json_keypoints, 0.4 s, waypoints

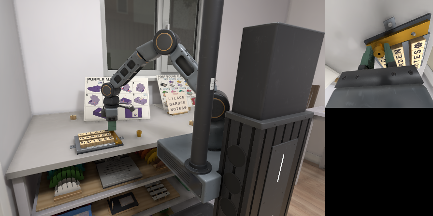R 395 338 792, -1 1 -100, -98 22 1, 27. Base. Camera -453 525 1119, 85 -47 -26, -48 -88 3
{"arm": {"points": [395.5, 336.8, 911.7, 417.8, 333.0, 791.5, 371.7, 343.4, 792.0]}, "base": [0.0, 0.0, 0.000]}

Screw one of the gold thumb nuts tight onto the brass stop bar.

{"arm": {"points": [396.0, 336.8, 910.2, 424.4, 330.6, 790.0, 366.2, 344.4, 790.4]}, "base": [0.1, 0.0, -0.001]}
